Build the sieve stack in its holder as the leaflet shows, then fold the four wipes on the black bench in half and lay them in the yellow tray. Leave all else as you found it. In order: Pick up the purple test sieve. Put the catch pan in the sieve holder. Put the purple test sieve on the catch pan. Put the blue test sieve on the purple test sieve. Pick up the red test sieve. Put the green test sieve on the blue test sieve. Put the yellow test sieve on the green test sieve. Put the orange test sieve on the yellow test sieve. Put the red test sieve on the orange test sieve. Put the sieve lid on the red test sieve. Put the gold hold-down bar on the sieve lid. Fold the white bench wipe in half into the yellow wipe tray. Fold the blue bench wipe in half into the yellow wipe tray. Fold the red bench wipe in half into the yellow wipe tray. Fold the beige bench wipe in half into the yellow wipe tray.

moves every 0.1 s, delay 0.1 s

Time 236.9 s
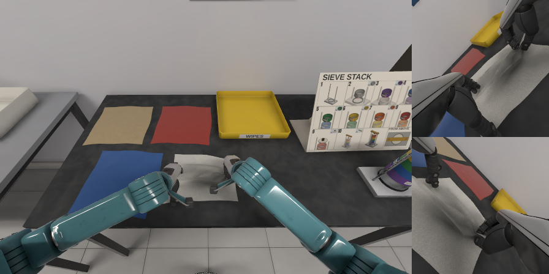C548 R525638325500600500492500600000t517549620i521563624m504563624e582607254 L480636316501600502494502400096t515513623i521395624m504398626e413598259 E500548

hold
L500497501499500501500t500494502i500505501m500506500
L500494502t500489501i500511501m500512500
L500494503t500489501i500511500m500512500
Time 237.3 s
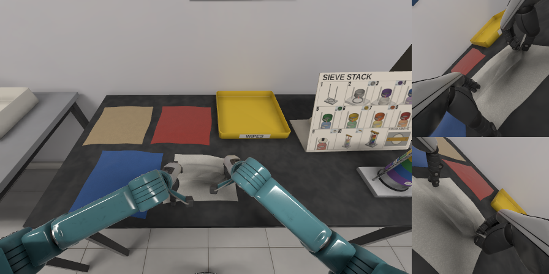C548 R525638325500600500492500600000t517549620i521563624m504563624e582607254 L480636317500600501494501400096t515512623i521396625m504396625e413598259 E500548

L500495504t500488500i500508499m500512500
L500495507499500500500t500489500i500508499m500512500
L500496510t500488500i500512500m500512500
L500497512t500488500i500512500m500512500
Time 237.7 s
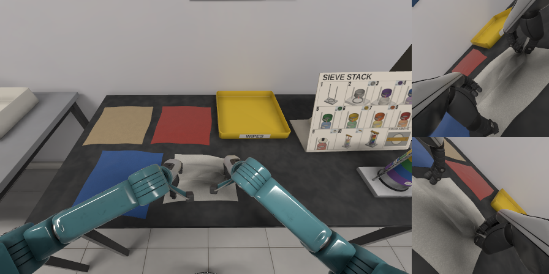C548 R525638325500600500492500600000t517549620i521563624m504563624e582607254 L480633318500600500494500400070t515496624i521410625m504412625e414597261 E500548

L501498512t500489500i500511500m500505500
L501499513t500497500i500505500m500505500
L500501513t500498500i500503500m500503500
L499502511t500501500m500501500
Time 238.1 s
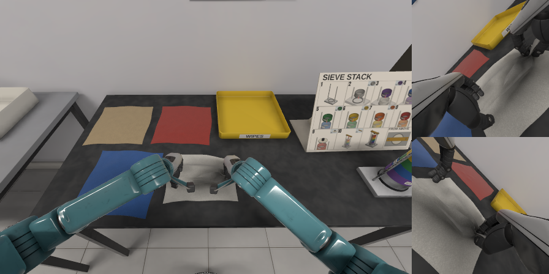C548 R525638325500600500492500600000t517549620i521563624m504563624e582607254 L481632324500600500494500400046t515484625i521423625m504422625e416596264 E500548

L499503509t500496500i500504500m500501500
L500503506t500499500i500501500
L500503503t500497500i500502500m500502500
L500504501t500499500i500499500m500501500
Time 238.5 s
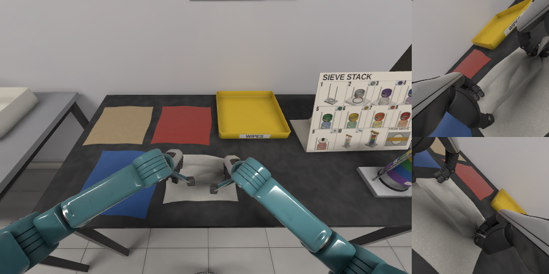C548 R525638325500600500492500600000t517549620i521562624m504563624e582607254 L480633327500600500494500400042t515483625i521426625m504424625e416596265 E500548

L500505500499500500500
L500506500
L500506500
L500505500
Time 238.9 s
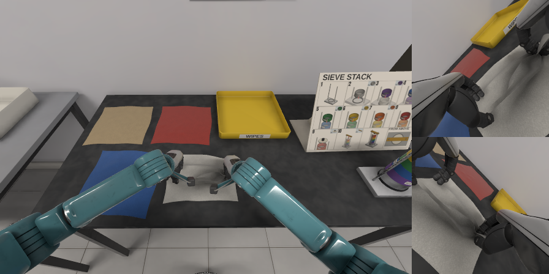C548 R525638325500600500492500600000t517549620i521563624m504563624e582607254 L480635328500600499494499400042t516482625i521425625m504425625e417596265 E500548

L500503500
L500502500
L500502500
L500503500
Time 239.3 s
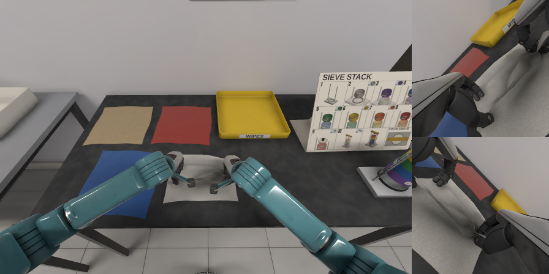C548 R525638325500600500492500600000t517549620i521563624m504563624e582607254 L480637328500600499494499400042t516482625i521425625m504425625e417597265 E500548

L500504500
hold
Lm500499500
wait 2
L500502500501500500500t500495500i500505500m500504500
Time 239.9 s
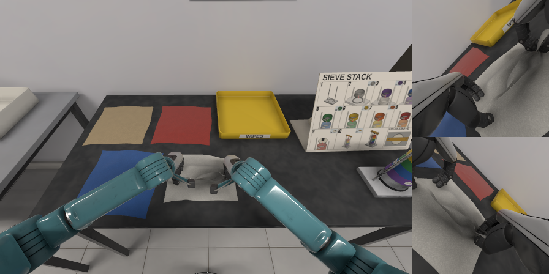C548 R525638325500600500492500600000t517549620i521563625m504563624e582607254 L480638328500600499494499400041t515482625i521425625m504425625e417597264 E500548

L500503500
L500503500501500500500t500495500m500504500
L499503500t500494500i500505500m500505500
L499503500i500505500
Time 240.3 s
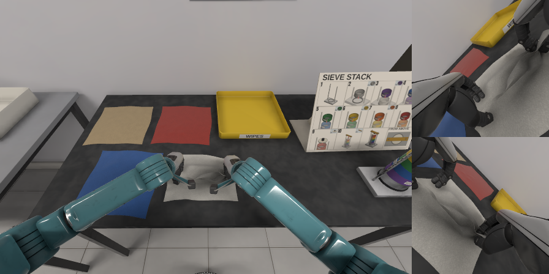C548 R525638325500600500492500600000t517549620i521563625m504563624e582607254 L481638328500600501494501400035t515480625i521430625m504429625e417597264 E500548

Lt500493499i500505500m500504500
Lt500492499i500505500m500505500
Li500505500
Li500505500m500505500
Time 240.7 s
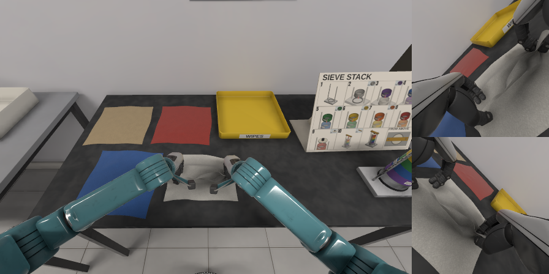C548 R525638325500600500492500600000t517549620i521563625m504563624e582607254 L481638328500600500494500400027t515477625i521435626m504435625e417597264 E500548

Lt500494500i500506500m500505500
Lt500495500i500506500m500505500
Lt500496500i500507499m500505500
Lt500495500i500502499m500505500
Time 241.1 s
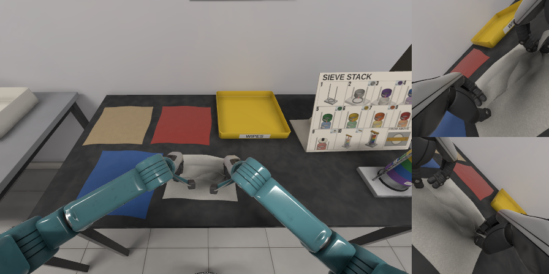C548 R525638325500600500492500600000t517549620i521563625m504563624e582607254 L481637328500600501494501400015t515470625i521439626m504441625e417597264 E500548

Lt500495500m500505500
Lt500494500m500505500
L499503500t500494500m500505500
Lt500498499m500505500
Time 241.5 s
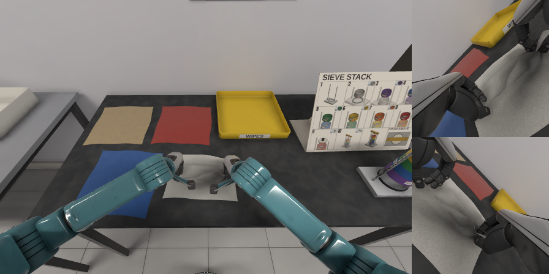C548 R525638325500600500492500600000t517549620i521563625m504563624e582607254 L481638328500600501494501400008t515467625i521441625m504447625e417597264 E500548

Lm500505500
Lt501494498i500502499m500500499
Lt501489498i500504499m500500499
Lt501486496i500506498m500501498
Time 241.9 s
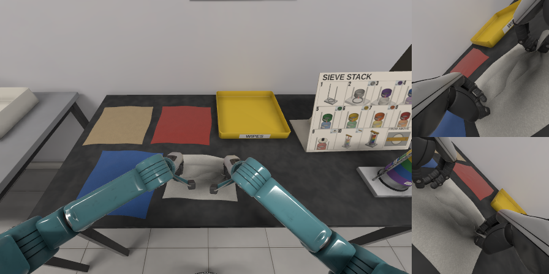C548 R525638325500600500492500600000t517549620i521563625m504563624e582607254 L481638328500600501494501400005t515467625i521442625m504451625e417597264 E500548

Lt501487497
hold
hold
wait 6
L499500500
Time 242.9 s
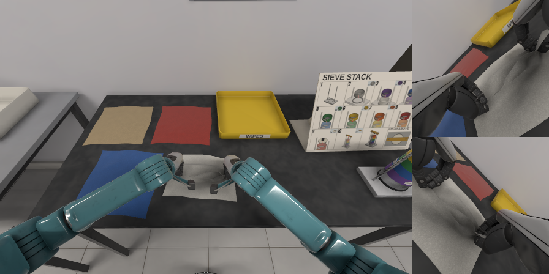C548 R525638325500600500492500600000t517549620i521563625m504563624e582607254 L481638328500600501494501400000t515461624i521447623m504450625e417597264 E500548

L499498500
L500496499
L500494498e498496503
L500493498499500500500
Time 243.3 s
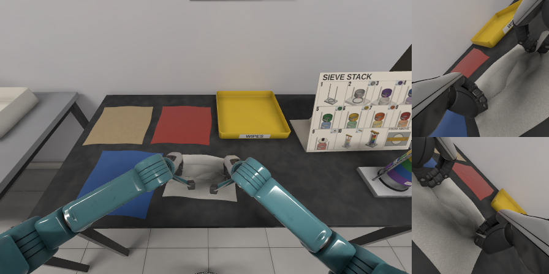C548 R525638325500600500492500600000t517549620i521563625m504563624e582607254 L480636327500600501494501400000t515457623i521446624m504451624e417597264 E500548

L500494498
hold
L500499500
hold
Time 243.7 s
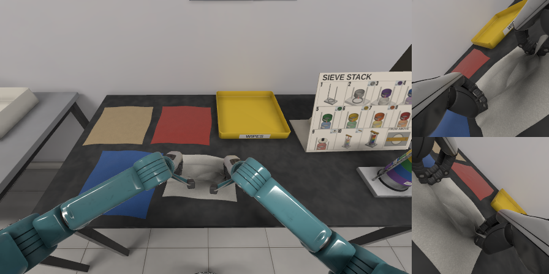C548 R525638325500600500492500600000t517549620i521562625m504563624e582607254 L480635326500600500494500400000t515457623i521446624m504451624e416596265 E500548

hold
L500497498
L500494496
L500495497
hold
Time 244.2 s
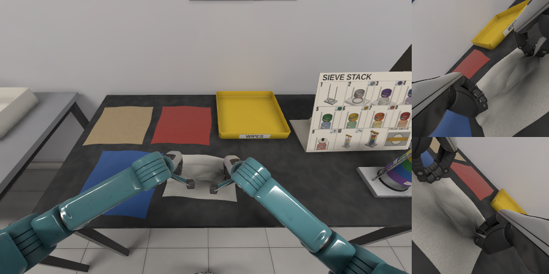C548 R525638325500600500492500600000t517549620i521563625m504563624e582607254 L480633326500600500494500400000t515457623i521446624m504451624e416596265 E500548

hold
R500500500
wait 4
L500496495499500500500
L500492490t500503500i500496501m500495501
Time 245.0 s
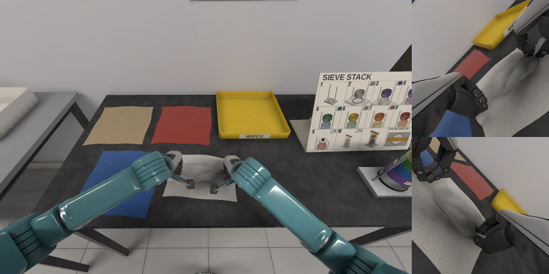C548 R525638325500600500492500600000t517549620i522563625m504563624e582607254 L480633325500600500494500400000t515457623i521446624m504451624e416596265 E500548

L500494489499500500500t499522503i500479504m499479504
L500498490499500500500t500539502i501468502m498461502
L500500490t500539501i500467500m501463500
L500501490499500500500i500479498
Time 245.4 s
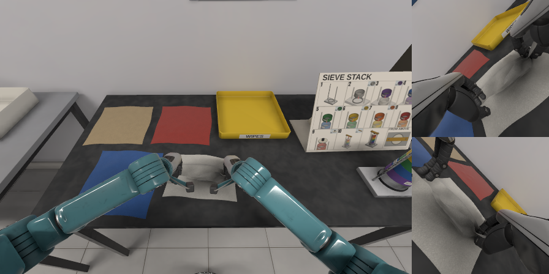C548 R525638325500600500492500600000t517549620i522563625m504563624e582607254 L480630321500600498494498400032t515475626i521427627m503430628e415596264 E500548

L500501489m502489499
L500501488499500500500m500496499
L500501487498500500500
L500501487
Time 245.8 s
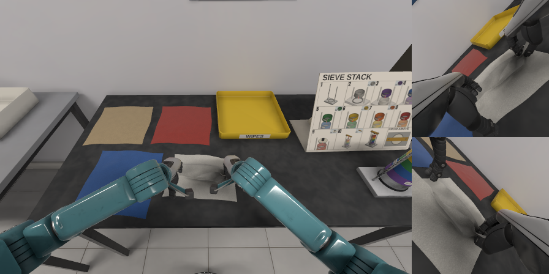C548 R525638325500600500492500600000t517549620i522563625m504563624e582607254 L480631316500600497494497400079t515501625i521406625m504406626e414597261 E500548

Rm500492497 L500501487
L500501487499500501500
L500502488
L500502489499500500500
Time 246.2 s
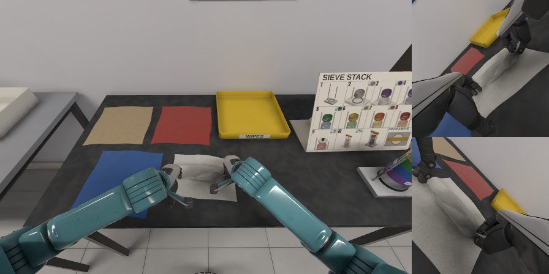C548 R525638325500600500492500600000t517549620i522563625m504563624e582607254 L480631310500600496494496400080t515501625i521406625m504406625e413598259 E500548

L499503490
L499503490499500500500
L500504490
L500505491499500500500
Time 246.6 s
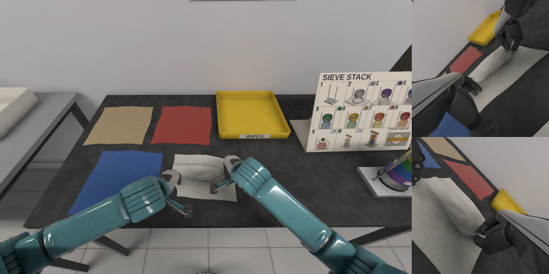C548 R525638325500600500492500600000t517549620i522563625m504563624e582607254 L480632306500600494494494400080t515501625i521406625m504406625e412599256 E500548

L500505493
L500505495e498499499
L500507497
L500507499
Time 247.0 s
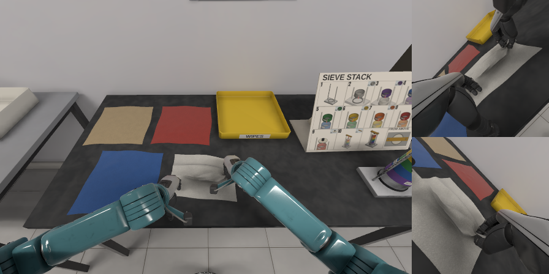C548 R525638325500600500492500600000t517549620i522563625m504563624e582607254 L480634303500600494494494400080t515501625i521406625m504406625e412599255 E500548

L500505499499500500500
hold
hold
hold
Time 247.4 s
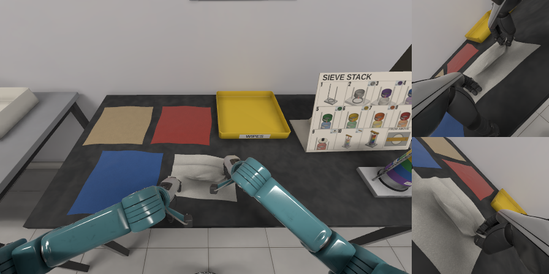C548 R525638325500600500492500600000t517549620i522563625m504563624e582607254 L480636302500600493494493400080t515501625i521406625m504406625e411599254 E500548

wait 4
L500501500
L500502500
L500502500
L500502500
L500502500
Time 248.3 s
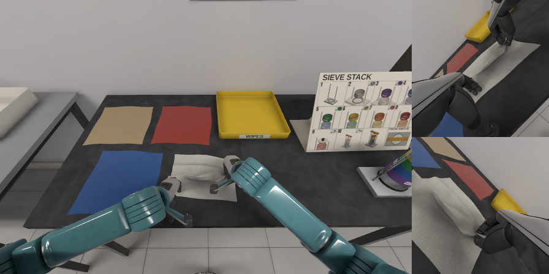C548 R525638325500600500492500600000t517549620i522563625m504563624e582607254 L480637302500600493494493400080t515501625i521406625m504406625e411599254 E500548

L500502499
L500503499
hold
hold
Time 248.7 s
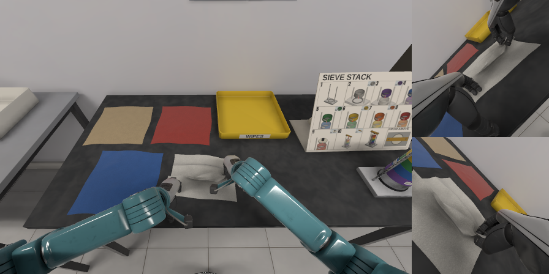C548 R525638325500600500492500600000t517549620i522563625m504563624e582607254 L480637302500600494494494400080t515501625i521406625m504406625e411600254 E500548

Lm501500501
L500502496
L499501492
L500501490
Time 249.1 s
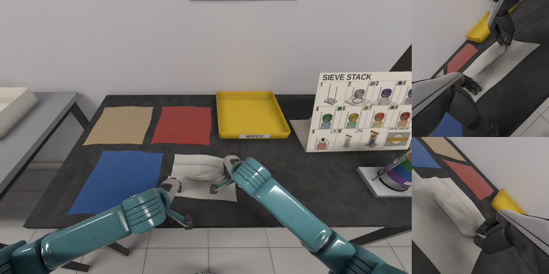C548 R525638325500600500492500600000t517549620i522563625m504563624e582607254 L480637301500600494494494400081t515501625i521406625m504404625e411600253 E500548

L500501490
L500501491m500504500
L500501491
L500501491m500505500
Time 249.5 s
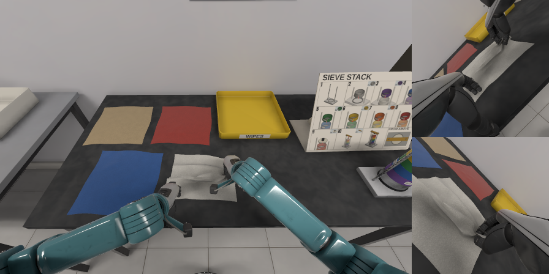C548 R525638325500600500492500600000t517549620i522563625m504563624e582607254 L480637298500600494494494400081t515501625i521406625m505403625e411600251 E500548

L500501490
L499501491m500504501
L499501491m500504501
L500501491
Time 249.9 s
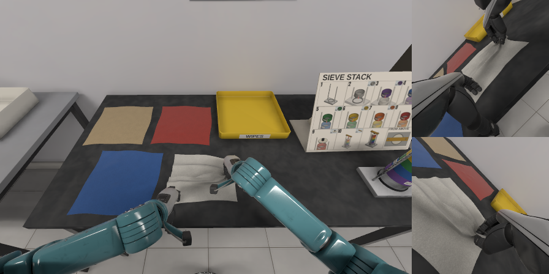C548 R525638325500600500492500600000t517549620i522563625m504563624e582607254 L480637294500600494494494400081t515501625i521406625m505404625e410601249 E500548

L500501491
L500501491m499505500
L500501491
L500501491
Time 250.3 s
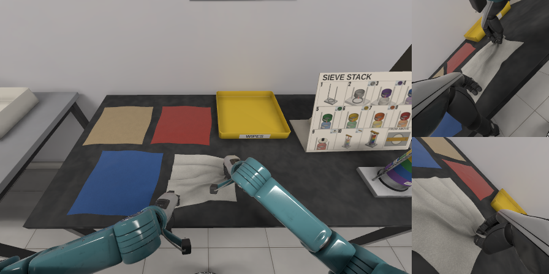C548 R525638325500600500492500600000t517549620i522563625m504563624e582607254 L480637290500600494494494400080t515501625i521406625m504406626e410601247 E500548

L499501492
L499501495m500502500
hold
Lm500502500
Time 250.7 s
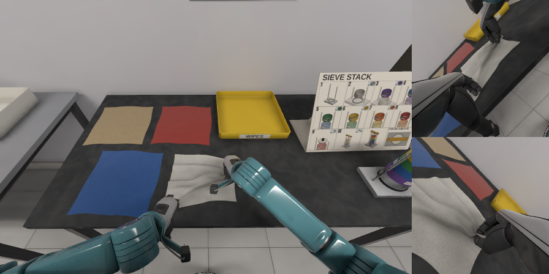C548 R525638325500600500492500600000t517549620i522563625m504563624e582607254 L480637288500600493494493400079t515501625i521406625m504407625e409601245 E500548

Lm501502500
L500500500t500502500i500497500m501499500
L500495501500500500500m500498500
L501490502501500500500m500498500
L501489505m500498500
L500491507501500500500m500498500
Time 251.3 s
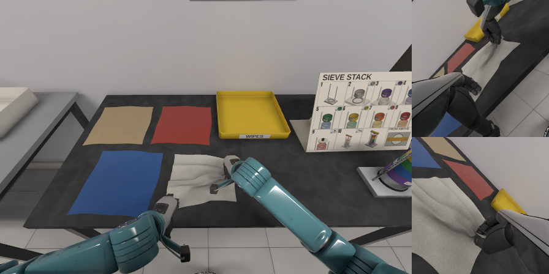C548 R525638325500600500492500600000t517549620i522563625m504563624e582607254 L480635288500600494494494400084t515503625i521403625m504405625e410601246 E500548

L500492510501500500500
L500493514501500500500
L501494520502500500500
L501495524
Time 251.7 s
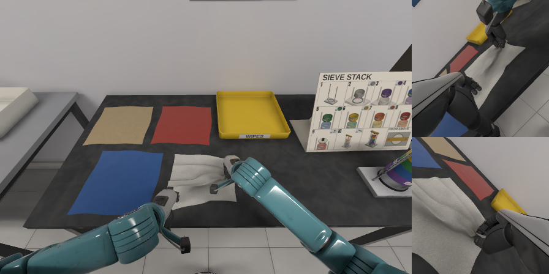C548 R525638325500600500492500600000t517549620i522563625m504563624e582607254 L480631292500600495494495400085t515503625i521403625m504403625e411601249 E500548

L501496527502500500500
L500498529e502495516
L500499530e502494516
L501500531501500499500e504495514
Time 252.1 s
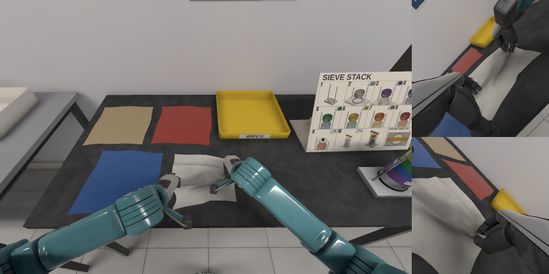C548 R525638325500600500492500600000t517549620i522563625m504563624e582607254 L480630303499600498494498400085t515503625i521403625m504403625e412599255 E500548

L501501530502500499500e505496513
L500501529e505496512
L500501525e505496511
L500502521501500500500
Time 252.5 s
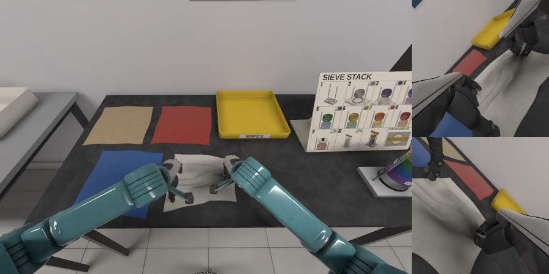C548 R525638325500600500492500600000t517549620i522563625m504563624e582607254 L480630317500600499494499400085t515503625i521403625m504403625e414597261 E500548

L500506517
L500509514
L500512509
L500513505
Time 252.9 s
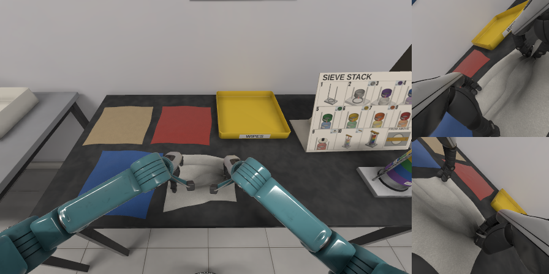C548 R525638325500600500492500600000t517549620i522563625m504563624e582607254 L480632324500600500494500400085t515503625i521403625m504403625e416597264 E500548

L500513502
L500512500
L500507499
hold
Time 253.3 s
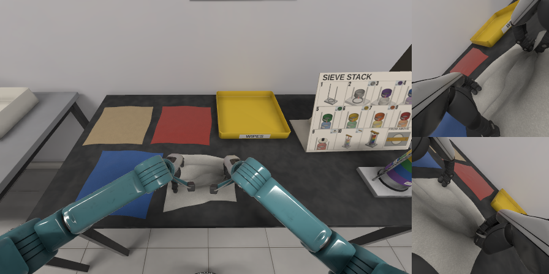C548 R525638325500600500492500600000t517549620i522563625m504563624e582607254 L480638326500600500494500400085t515503625i521403625m504403625e417598263 E500548

hold
hold
hold
L500503500501500500500t500496499i500506500m500505500
Lt500491499i500512500m500511500
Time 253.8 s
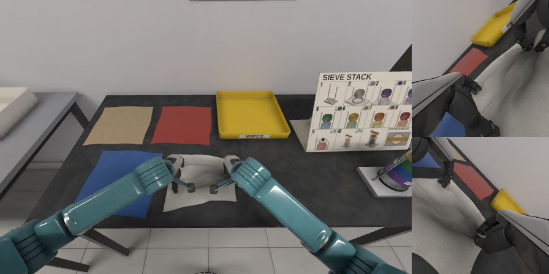C548 R525638325500600500492500600000t517549620i522563625m504563624e582607254 L480638326500600501494501400085t515503625i521403625m504403625e417598263 E500548

L499503499t500488500i500513500m500512500
Lt500485500i500513500m500512500
Lt500498500i500513500m500512500
Li500512500m500512500
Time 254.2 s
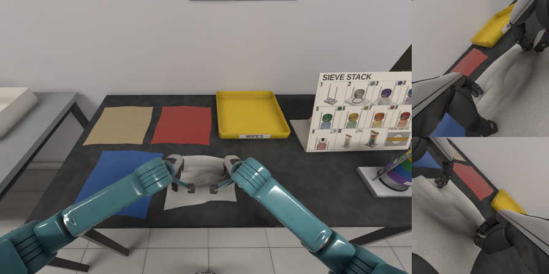C548 R525638325500600500492500600000t517549620i522563625m504563624e582607254 L480638326500600502494502400064t515496624i521420625m504414625e416598262 E500548

Li500505500m500512500
Lt500500501i500505500m500512500
Lt500493501i500502500m500500499
Lt501486500i500505499m500500499
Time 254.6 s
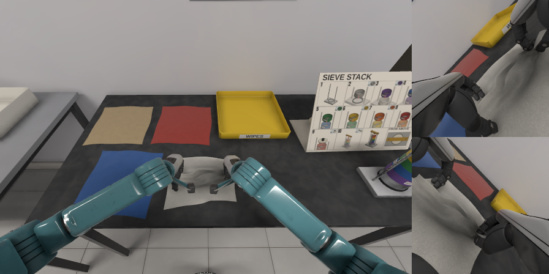C548 R525638325500600500492500600000t517549620i522563625m504563624e582607254 L480638326500600502494502400055t515497624i521429625m504425626e416598262 E500548

Lt501482499i499507498m500500499
Lt501483499
L499503502500499500500t501483499i500506499m500504500
Lt501484499i500505500m500504500
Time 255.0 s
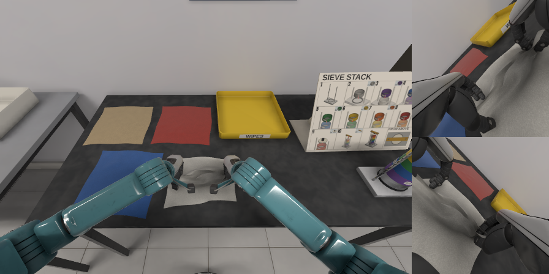C548 R525638325500600500492500600000t517549620i522563625m504563624e582607254 L480638326500600501494501400044t515489624i520436624m504425624e416598262 E500548

L499502501500500500500t501486499i500505500m500505500
Lt501487499i500505500m500505500
Lt501490498i500505499m500506499
L500502500t500493499i500506499m500507499
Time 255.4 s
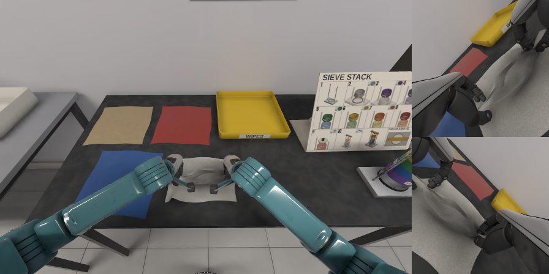C548 R525638325500600500492500600000t517549620i522563625m504563624e582607254 L480638326500600500494500400023t516474623i521442624m504429625e416598262 E500548

hold
Lt500500501i500502501
Lt500503501i500500501m500503501
L500501499499500500500i500500501m500502501
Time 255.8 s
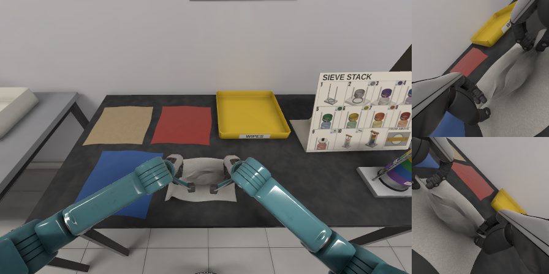C548 R525638325500600500492500600000t517549620i522563625m504563624e582607254 L480638326500600501494501400014t516469623i521446624m504435624e417598262 E500548

Lt500504501m500502501
Li500500501
hold
Lm500502500
hold
Lt500498500i500502500m500503500
Lt500494499i500504499m500505499
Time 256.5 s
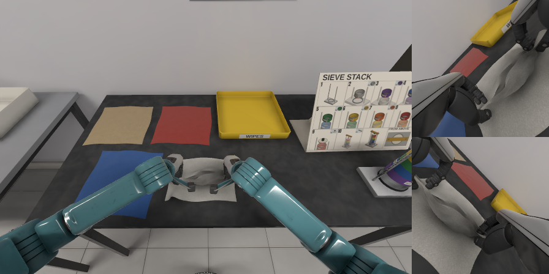C548 R525638325500600500492500600000t517549620i522563625m504563624e582607254 L480638326500600500494500400017t516473624i521446625m504436625e417598263 E500548

L499503499t500491498i500506498m500506499
Lt500492498
Li500504499m500505500
Lt500495499
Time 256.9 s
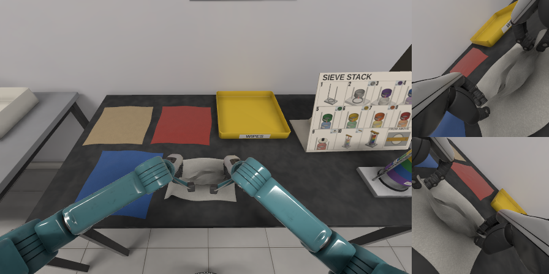C548 R525638325500600500492500600000t517549620i522563625m504563624e582607254 L480638326500600500494500400007t516467623i521449624m504440624e417598263 E500548

Li500505498m500503499
Lt500494499i499505498m500504499
Li499505498
hold
